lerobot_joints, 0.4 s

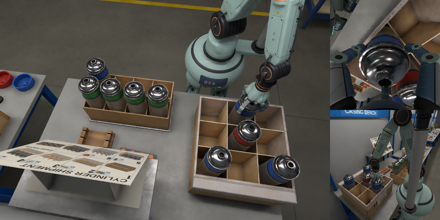R joints -29 13 139 -5 25 16, 277 150 270, 0 -1 -100, 95 31 0, 99, tips 0 -56 147, 50 29 147, -50 29 147. Torso joints 322. Base. Camera 792 -156 1083, -47 -7 -88, -16 99 0
{"j1.pos": -28.7, "j2.pos": 12.9, "j3.pos": 139.0, "j4.pos": -5.5, "j5.pos": 25.1, "j6.pos": 15.7, "grip.pos": 70, "thumb_x.pos": 0.0, "thumb_y.pos": -56.4, "thumb_z.pos": 146.9, "index_x.pos": 50.5, "index_y.pos": 29.4, "index_z.pos": 147.3, "middle_x.pos": -49.7, "middle_y.pos": 28.8, "middle_z.pos": 146.9, "t1.pos": 322.3, "forward.pos": 0.0, "left.pos": 0.0, "turn_left.pos": 0.0}

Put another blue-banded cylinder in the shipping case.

{"j1.pos": -28.7, "j2.pos": 12.9, "j3.pos": 139.0, "j4.pos": -5.5, "j5.pos": 25.1, "j6.pos": 15.7, "grip.pos": 55, "thumb_x.pos": 0.0, "thumb_y.pos": -46.9, "thumb_z.pos": 146.8, "index_x.pos": 31.9, "index_y.pos": 18.0, "index_z.pos": 145.2, "middle_x.pos": -29.7, "middle_y.pos": 17.0, "middle_z.pos": 144.9, "t1.pos": 322.3, "forward.pos": 0.0, "left.pos": 0.0, "turn_left.pos": 0.0}
